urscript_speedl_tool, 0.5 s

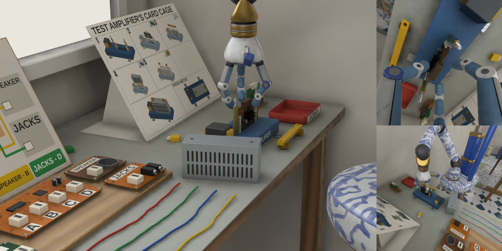R 119 406 1388, 1 100 0, -88 0 47, 48, tips 0 -28 146, 29 17 147, -29 17 147. Camera 503, -1 32 95, 100 2 0

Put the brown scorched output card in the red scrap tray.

speedl(in_tool([0.000, 0.000, 0.000, 0.00, 0.00, 0.00]), a=5)
rq_move(230)
set_thumb([0.000, 0.054, -0.010])
set_index([-0.028, -0.016, 0.003])
set_middle([0.027, -0.016, 0.003])
